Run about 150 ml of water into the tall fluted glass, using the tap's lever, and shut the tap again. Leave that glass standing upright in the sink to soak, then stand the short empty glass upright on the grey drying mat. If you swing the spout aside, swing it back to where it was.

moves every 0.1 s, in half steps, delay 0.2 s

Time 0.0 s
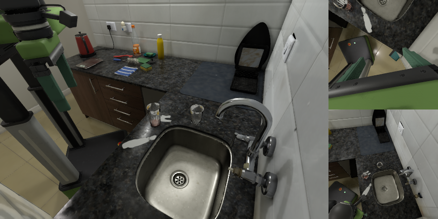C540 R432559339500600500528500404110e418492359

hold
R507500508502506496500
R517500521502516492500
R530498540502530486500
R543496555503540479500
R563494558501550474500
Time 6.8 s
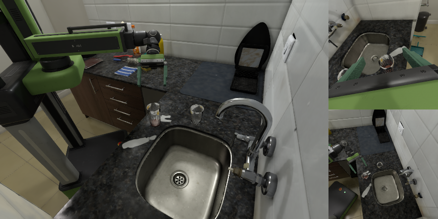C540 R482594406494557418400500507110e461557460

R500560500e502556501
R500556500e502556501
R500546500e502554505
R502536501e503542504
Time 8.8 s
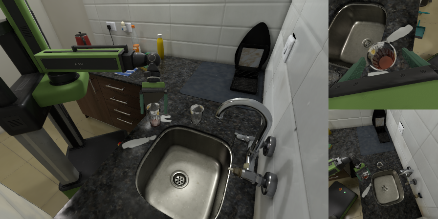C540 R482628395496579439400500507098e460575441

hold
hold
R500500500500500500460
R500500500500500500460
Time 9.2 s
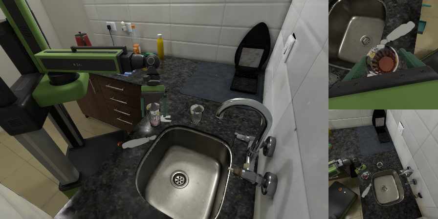C540 R482631393496583444400501507094e460575435

R500500500500500500460
R500500500500500500460
R500500500500500500490
R500500500500500500490
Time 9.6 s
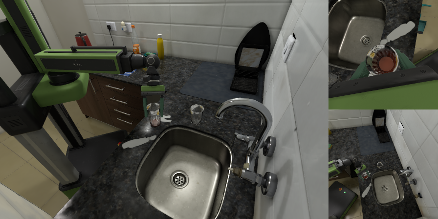C540 R482631393496583444400501507067e460575435

R500500500499500502490
R499494502495500502500
R499486506490500502500
R499478511484500501500
R500472513479500501500
R502470514480500500500
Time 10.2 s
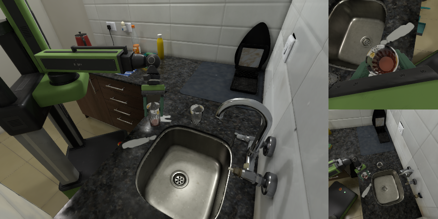C540 R482629394496581441400500507067e460575437

R501472512482500500500
R501482507
hold
hold
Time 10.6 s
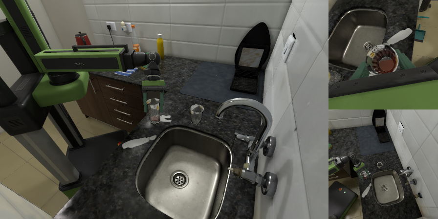C540 R482625396495574433400500507067e460575443

hold
R513498486500494500500
R526498468500488500500
R544498448500480500500
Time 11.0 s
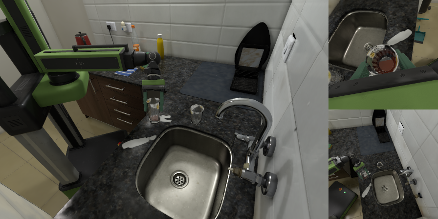C540 R482624396495573432400500507067e460575444

R556500433500474500500
R568498421500468500500
R577498410500466500500
R582498406498464499500
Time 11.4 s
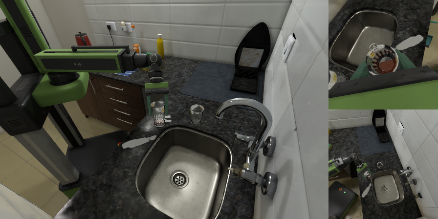C540 R490624387503573432400500495067e462575438

R583498404498462499500
R583498404498462499500
R582498406500462500500
R582502406502462501500
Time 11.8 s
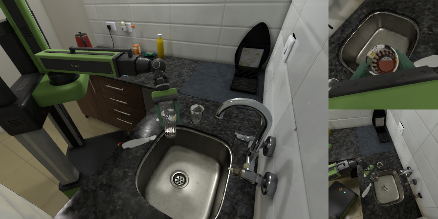C540 R504624370518573434403500474067e467575424

R581506408504462502500
R579514407509462504500
R578520409513462506500
R578522409514462509500
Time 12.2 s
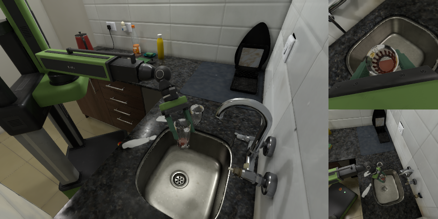C540 R518625354531575441412499453067e473575406

R577522412513464510500
R568516421509468509500
R558512432506472505500
R544506448504478502500
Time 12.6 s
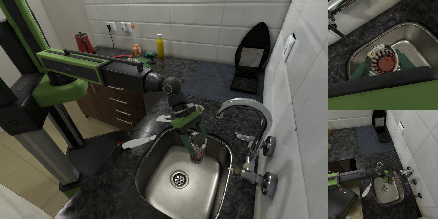C540 R531629338538581455424499435067e482575383

R532502464502484501500
R518500480
R509500491500496500500
hold
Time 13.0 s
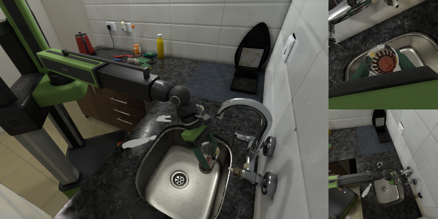C540 R538631329542583462433500426067e489575369

hold
hold
hold
hold
